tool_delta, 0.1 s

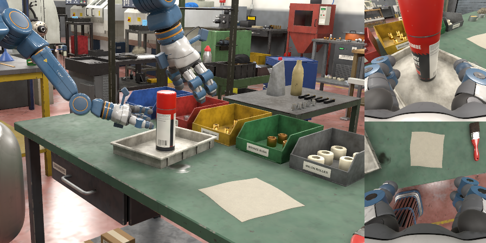R 25 182 972, 38 90 19, 49 -2 -87, 95, tips 0 -59 116, 16 58 118, -15 58 117. L -105 377 1387, 96 23 13, 13 1 -99, 97, tips 0 61 116, 15 -59 118, -15 -59 118. Camera 486, 1 26 96, 100 -3 0

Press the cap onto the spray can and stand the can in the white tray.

R500501499500500500501t500500500i500500500m500500500 L528499458500500500503t500501500i500499500m500499500
